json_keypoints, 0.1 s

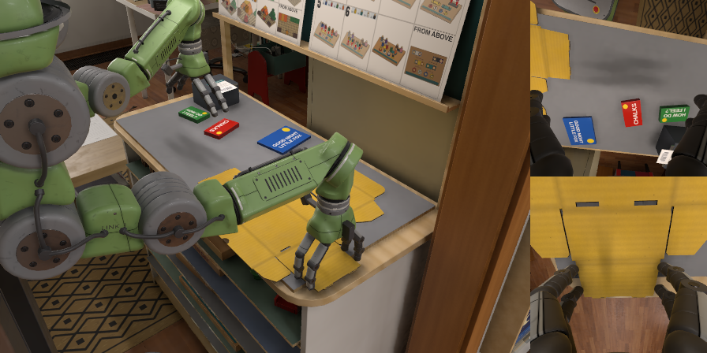R 519 -159 24, 0 0 -100, 97 22 0, 112, tips 18 -64 146, 18 64 147, -18 63 147, -18 -64 147. L 429 412 156, 0 0 -100, -34 94 0, 126, tips 18 101 127, 18 -102 129, -18 -102 129, -18 102 129. Base. Camera 131 -751 718, 32 76 -56, 91 -41 -2
{"right": {"points": [518.5, -159.0, 144.3, 454.6, -173.5, 24.1, 583.1, -144.2, 24.4], "thumb": [18.4, -64.3, 146.5], "index": [18.4, 63.5, 146.9], "middle": [-18.4, 63.5, 147.0], "ring": [-18.4, -63.9, 146.9]}, "left": {"points": [428.7, 412.0, 275.9, 403.8, 480.6, 155.9, 453.5, 343.2, 155.9], "thumb": [18.4, 101.3, 127.2], "index": [18.4, -102.3, 128.5], "middle": [-18.4, -102.3, 128.5], "ring": [-18.4, 102.3, 128.5]}, "base": [0.0, 0.0, 0.000]}

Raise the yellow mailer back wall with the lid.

{"right": {"points": [514.2, -166.3, 138.8, 450.2, -181.1, 18.9, 578.2, -152.5, 18.8], "thumb": [18.4, -63.7, 146.6], "index": [18.4, 63.6, 147.0], "middle": [-18.4, 63.6, 147.0], "ring": [-18.4, -63.6, 147.0]}, "left": {"points": [429.4, 411.9, 275.5, 404.4, 480.7, 155.6, 454.1, 343.3, 155.4], "thumb": [18.4, 101.4, 127.1], "index": [18.4, -102.7, 128.9], "middle": [-18.4, -102.7, 128.9], "ring": [-18.4, 102.7, 128.9]}, "base": [0.0, -0.1, 0.000]}
